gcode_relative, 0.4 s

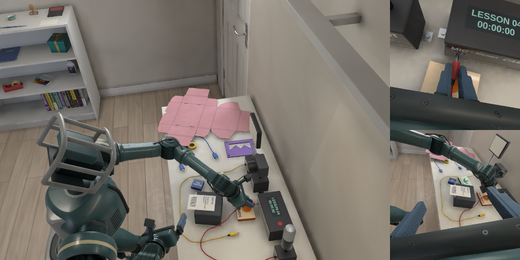R 313 -137 301, 31 87 -39, 91 -14 40, 110. L 654 60 45, 59 1 -81, -1 -100 -2, 13. Base. Camera 377 -829 1342, 6 73 -68, 99 -14 -7

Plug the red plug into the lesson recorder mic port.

T2 G91 G1 X18.6 Y-0.1 Z-0.2 A0.0 B-0.6 C0.0 S0.0
